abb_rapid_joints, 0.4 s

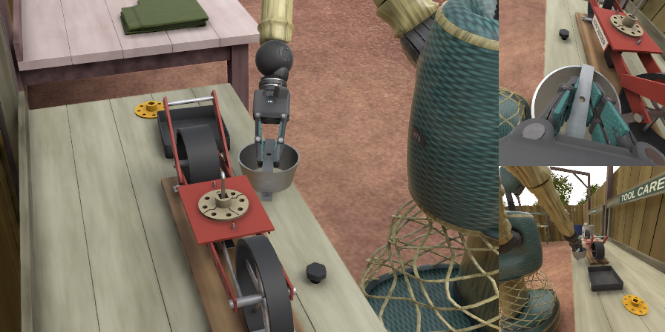R joints 146 39 27 141 -25 1 130, 533 -38 103, 24 71 -66, 95 -32 1, 22. Torso joints 438. Camera 857 1092 861, -20 -81 -55, -97 24 0
MoveAbsJ [145.8,39.3,26.7,140.7,-24.6,0.7,129.9], vmax, fine, tool0;
g_MoveTo 22.2;
Set_torso [437.6];

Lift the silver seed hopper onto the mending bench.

MoveAbsJ [141.4,38.2,24.8,140.7,-30.7,4.8,132.3], vmax, fine, tool0;
g_MoveTo 0.3;
